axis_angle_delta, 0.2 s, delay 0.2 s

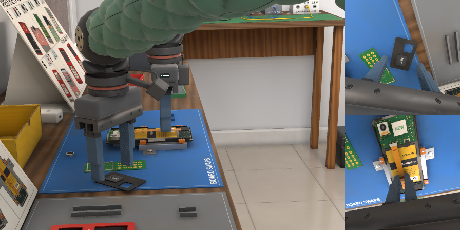R 615 -200 40, 0 0 -100, -17 -99 0, 10. L 732 -42 28, 0 0 -100, 71 71 0, 63. Camera 798 806 364, -18 -94 -29, -98 20 -2

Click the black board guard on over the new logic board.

right position: -0.1 0.0 -1.5; gripper: 0.0
left position: -0.1 -0.3 -1.4; rotation: 0.03 0.03 -1.00 1.3; gripper: 3.1
